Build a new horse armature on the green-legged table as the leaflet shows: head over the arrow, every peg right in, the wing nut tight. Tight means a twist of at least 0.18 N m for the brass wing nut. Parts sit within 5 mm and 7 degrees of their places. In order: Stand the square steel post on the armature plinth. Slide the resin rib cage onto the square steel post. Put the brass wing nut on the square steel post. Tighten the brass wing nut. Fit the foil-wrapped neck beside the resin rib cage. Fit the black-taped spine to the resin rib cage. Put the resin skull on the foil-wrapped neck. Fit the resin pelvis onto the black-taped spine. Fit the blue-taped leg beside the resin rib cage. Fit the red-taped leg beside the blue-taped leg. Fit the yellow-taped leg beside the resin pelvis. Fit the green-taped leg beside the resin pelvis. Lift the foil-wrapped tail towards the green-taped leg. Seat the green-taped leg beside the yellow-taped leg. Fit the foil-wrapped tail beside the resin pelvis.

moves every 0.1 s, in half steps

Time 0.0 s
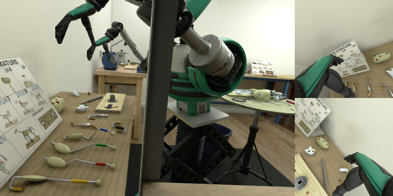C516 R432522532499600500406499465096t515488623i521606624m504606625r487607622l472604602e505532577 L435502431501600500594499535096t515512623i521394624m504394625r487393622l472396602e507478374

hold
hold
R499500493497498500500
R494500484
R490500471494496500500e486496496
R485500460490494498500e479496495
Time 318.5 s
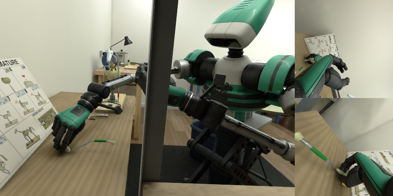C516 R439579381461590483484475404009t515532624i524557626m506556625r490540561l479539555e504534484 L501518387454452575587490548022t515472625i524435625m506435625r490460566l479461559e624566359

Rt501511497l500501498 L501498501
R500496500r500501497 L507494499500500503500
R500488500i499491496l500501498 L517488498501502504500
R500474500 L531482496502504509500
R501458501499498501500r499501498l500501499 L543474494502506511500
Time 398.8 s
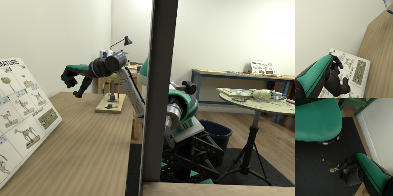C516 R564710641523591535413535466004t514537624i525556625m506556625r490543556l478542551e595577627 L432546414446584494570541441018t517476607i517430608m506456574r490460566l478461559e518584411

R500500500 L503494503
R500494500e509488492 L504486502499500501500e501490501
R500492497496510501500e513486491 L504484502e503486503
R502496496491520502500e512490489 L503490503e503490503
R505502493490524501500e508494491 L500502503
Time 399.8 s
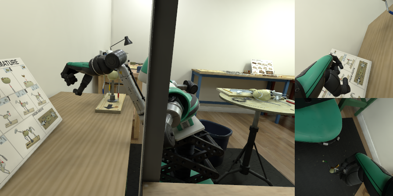C516 R564708641523591534413535466004t514537624i525556625m506556625r490543556l478542551e597576625 L432544414445584493570541441018t517476607i517430608m506456574r490460566l478461559e519581411

Rt503515495
hold
R505504503501500499500e508496485
Re508496485 B498503496
Re505496490 B496506491
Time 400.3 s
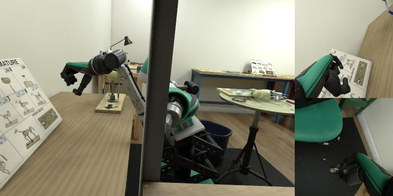C516 R565708640524591535413535467004t515537624i525556625m506555625r490543556l478542551e598577622 L431544415446584494569541440018t517476607i517430608m506456574r490460566l478461559e519582411

Re498490507 B496506491
Re497488511
B499501499
B499502498
B498503497
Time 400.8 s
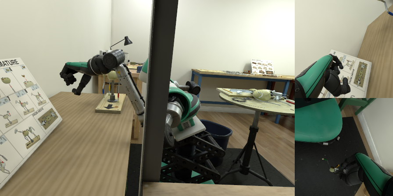C516 R567708638524591534412535468004t515537624i525556625m506555625r490543556l478542551e601577620 L431544416445584495568541439018t517476607i517430608m506456574r490460566l478461559e518581410

B498503496
B497503495
B497504494
B496505493
B496506492
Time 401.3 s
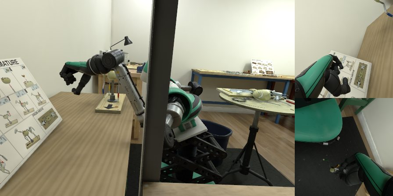C516 R572708636524591534411535470004t515537624i525556625m506555625r490543556l478542551e604577618 L431544416445584496567541438018t517476607i517430608m506456574r490460566l478461559e517581409

R503502503 B495506492
B495506491
B495506491
R499502501 B495508488
R497502500500498500500e505496488 B494510487
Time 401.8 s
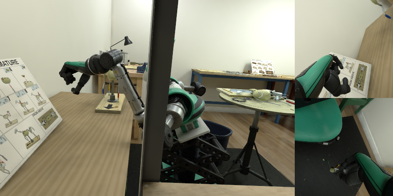C516 R578708633525591533410535473004t515537624i525556625m506555625r490543556l478542551e608576616 L429544418445584498565541436018t517476607i517430608m506456574r490460566l478461559e515581408

B494511486
B494511487
B494510487
B493510487
B493510487
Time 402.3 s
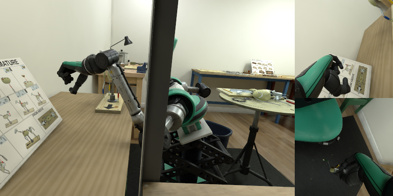C516 R585708628526591532409535476004t515537624i525556625m506555625r490543556l478542551e616576608 L427544420445584500562541433018t517476607i517430608m506456574r490460566l478461559e512581406

B493510487
B494509487
B494509487
B494509488
B494509488
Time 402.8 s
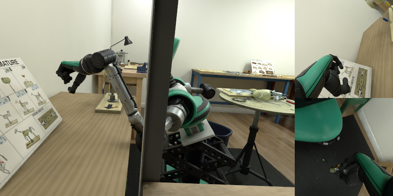C516 R593708622528591531408534481004t515537624i525556625m506555625r490543556l478542551e622576601 L426544422445583503559541430018t517476607i517430608m506456574r490460566l478461559e509581404

B495508489
B495508489
B495507490
B495507491
B496506492
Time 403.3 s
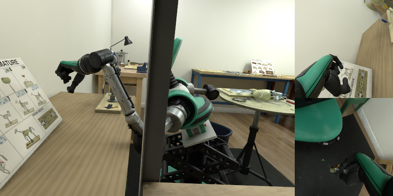C516 R599708618529591530408534484004t515537624i525556625m506555625r490543556l478542551e628576596 L425544423445583505556541428018t517476607i517430608m506456574r490460566l478461559e507581403

B496505492
B497504493
B497504495
B498504496
B498503497
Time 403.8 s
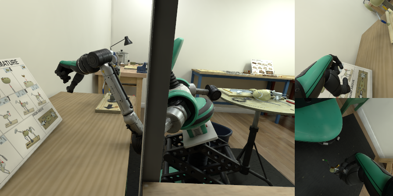C516 R602708615529591529407534486004t515537624i525556625m506555625r490543556l478542551e631576592 L424544424445583506554541427018t517476607i517430608m506456574r490460566l478461559e506581402

hold
B500500499
hold
hold
hold
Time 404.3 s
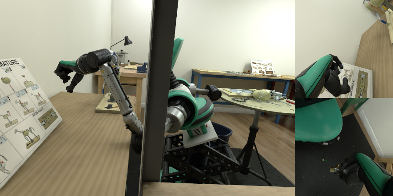C516 R602708615529591529407534486004t515537624i525556625m506555625r490543556l478542551e631576592 L423544425445583506554541427018t517476607i517430608m506456574r490460566l478461559e506581402

hold
hold
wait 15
R496500504e500492503
R487498506499502501500e500494500
R475496511499504501500e511510447
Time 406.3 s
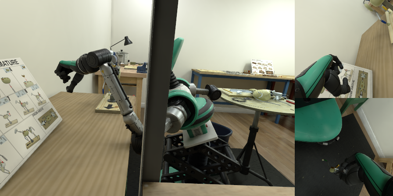C516 R601708616529591529407534486004t515537624i525556625m506555625r490543556l478542551e631576593 L424544424445583506554541427018t517476607i517430608m506456574r490460566l478461559e506581402

R469492517499506501500e514520423
R463488522499508501500
R453484526497510503500
R444482531497512503500
R439480533497512505500
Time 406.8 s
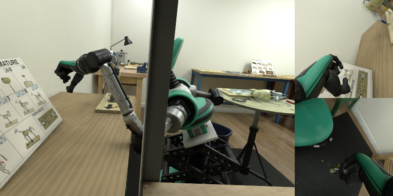C516 R591704621529592525405532492004t515537624i525556625m506555625r490543556l478542551e632583580 L424544425445583506554541427018t517476607i517430608m506456574r490460566l478461559e506581402

R436478536497512505500
R436478536497512505500e496522496
R434478535496514504500e494524500
R434480535496512504500
R436480536497512505500
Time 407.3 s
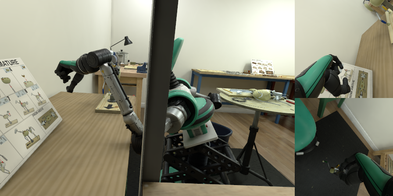C516 R575697629527595518404527502004t515537624i525556625m506555625r490543556l478542551e631590581 L424544425445583506554541427018t517476607i517430608m506456574r490460566l478461559e506581402

R434478537497512505500
R436478536497514505500e491528511
R434478535497514505500
R434478535497512505500
R436480533496512504500
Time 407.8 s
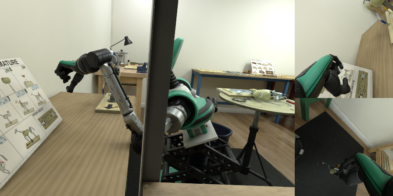C516 R558691637524596512403522512004t515537624i525556625m506555625r490543556l478542551e627600586 L424544424445583506554541427018t517476607i517430608m506456574r490460566l478461559e506581402

R441482534496512504500e486526520
R447484528497510505500e486520520
R456486526498508504500e489514518
R464490519499506501500
R475494514499506501500
